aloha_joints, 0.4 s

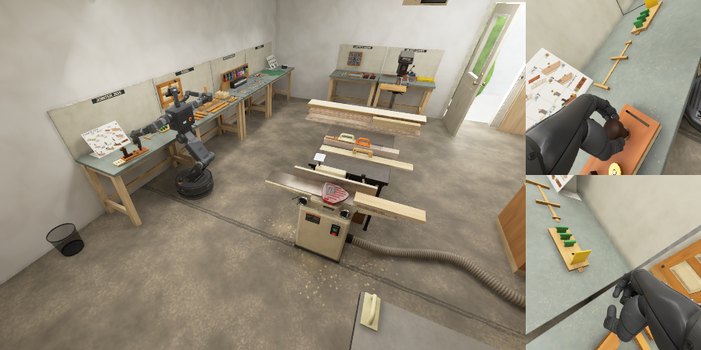R joints 70 104 -61 116 109 -59 -18, 339 -432 1066, 0 1 -100, 88 48 0, 6, tips 18 32 106, 18 62 108, 6 43 74, -10 40 66, -22 39 59. L joints 70 121 -92 119 123 -41 -57, 226 476 943, 0 0 -100, -83 56 0, 33, tips 16 -23 124, 24 -68 125, 6 -72 125, -10 -43 56, -22 -42 51. Torso joints 320. Base. Camera -2077 2028 2289, 35 -72 -59, -90 -43 -1
[1.221, 2.116, -1.600, 2.070, 2.154, -0.723, -0.994, 0.34, 0.016, -0.023, 0.124, 0.024, -0.068, 0.125, 0.006, -0.072, 0.125, -0.010, -0.043, 0.056, -0.022, -0.042, 0.051, 1.220, 1.823, -1.070, 2.023, 1.907, -1.035, -0.311, 0.06, 0.018, 0.032, 0.106, 0.018, 0.062, 0.108, 0.006, 0.043, 0.074, -0.010, 0.040, 0.066, -0.022, 0.039, 0.059, 0.320, 0.000, 0.000, 0.000]

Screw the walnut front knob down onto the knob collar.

[1.321, 1.964, -1.603, 1.882, 2.266, -1.121, -1.483, 0.19, 0.015, -0.045, 0.117, 0.022, -0.058, 0.122, 0.006, -0.059, 0.121, -0.010, -0.043, 0.055, -0.022, -0.042, 0.051, 1.220, 1.822, -1.070, 2.022, 1.906, -1.035, -0.311, 0.06, 0.018, 0.031, 0.106, 0.018, 0.062, 0.108, 0.006, 0.043, 0.074, -0.010, 0.040, 0.066, -0.022, 0.039, 0.059, 0.319, 0.000, 0.000, 0.000]
